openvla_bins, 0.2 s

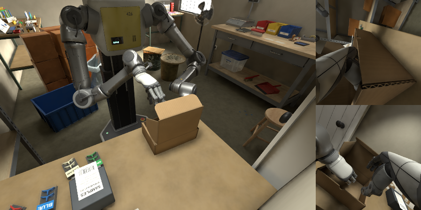R -8 -10 710, 19 92 34, 55 18 -82, 65, tips 12 10 134, 25 92 135, 7 91 135, -12 91 131. L 95 145 779, 19 98 3, 90 -19 40, 67, tips 12 -10 134, 25 -92 135, 6 -92 135, -12 -93 131. Base. Camera 618, 3 -78 -63

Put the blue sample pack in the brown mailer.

123 124 132 135 119 126 159 128 128 128 128 128 128 128 128 128 128 128 128 128 128 128 128 128 128 167 128 128 128 128 128 128 128 128 128 128 128 128 128 128 128
